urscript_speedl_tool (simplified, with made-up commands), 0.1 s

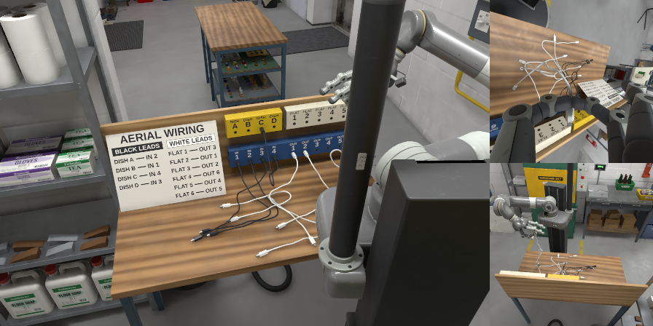R 300 543 1002, -58 80 -15, -77 -60 -22, 0, tips 0 -12 158, 30 97 175, 0 8 160, -30 97 175. Base. Camera 944, -3 59 80, 100 4 0

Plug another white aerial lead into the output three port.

speedl(in_tool([0.077, 0.191, -0.197, -0.45, -0.07, 0.07]), a=5)
rq_move(255)
set_thumb([0.000, 0.000, 0.000])
set_index([0.000, -0.009, 0.003])
set_middle([0.000, 0.000, 0.000])
set_ring([0.000, 0.000, 0.000])
set_base([0.000, 0.000, 0.00])
